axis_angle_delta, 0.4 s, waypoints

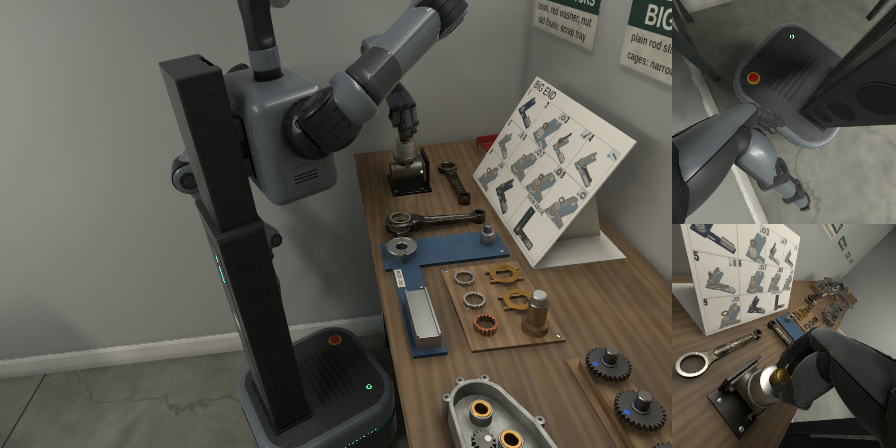R 391 -10 1022, 1 -1 -100, -11 -99 1, 21, tips 17 29 123, 25 67 124, 6 66 124, -14 42 56. L -62 238 469, -75 -5 -66, -62 42 67, 96, tips 17 13 122, 29 -106 123, 6 -107 125, -18 -107 121. Base. Camera -265 -980 1501, 34 77 -54, 88 -46 -12

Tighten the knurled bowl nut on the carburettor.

right position: 0.0 -0.1 0.0; rotation: -0.01 0.00 -1.00 50.7; gripper: 0.7; thumb: 0.4 2.9 -1.2; index: -0.1 -1.5 -0.5; middle: 0.0 -1.2 -0.5; ring: 0.0 0.0 0.0
left position: 0.0 0.0 0.0; rotation: -0.36 0.79 -0.50 0.4
base: 0.0 0.0 0.0
